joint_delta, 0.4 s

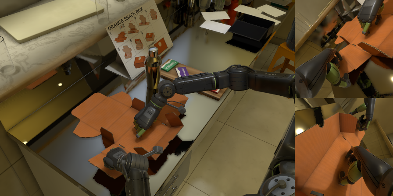R joints 65 18 -76 62 90 -50 -60, 583 -5 0, 25 1 -97, 3 100 2, 30, tips 14 16 107, 16 78 108, 6 44 74, -10 40 66, -22 39 60. L joints 59 55 -73 105 42 -49 39, 535 212 42, 13 -1 -99, -93 34 -13, 31, tips 16 -15 108, 16 -78 108, 6 -43 74, -10 -40 66, -21 -39 60. Torso joints 393. Base. Camera 115 620 911, 43 -60 -67, -82 -58 -1

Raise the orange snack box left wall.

R481492501475510507468504t501497503i500502502m500501501r500500500l500500500 L504489513540427456541497t499497498i500501500m500500500r500500500l501500499 B500500500
